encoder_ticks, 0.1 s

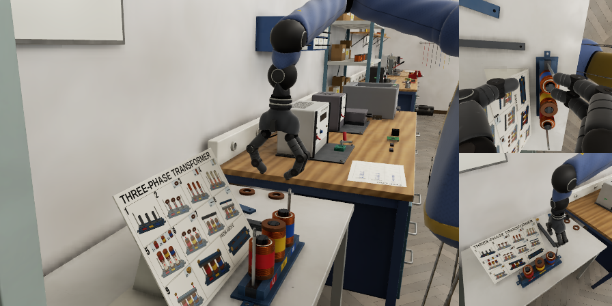R joints 110 26 -112 128 -69 5 3, 574 -48 209, 2 2 -100, -99 -12 -2, 57, tips 0 -40 165, 15 39 166, -15 39 167. Torso joints 794. Base. Camera 64 910 551, 55 -79 -26, -82 -57 1
3300,2348,777,3502,1265,2109,2077,57,0,-40,165,15,39,166,-15,39,167,794,0,0,2048

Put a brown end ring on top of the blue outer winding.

3299,2402,748,3484,1264,2102,2023,57,0,-40,165,15,39,167,-15,39,167,793,0,0,2048
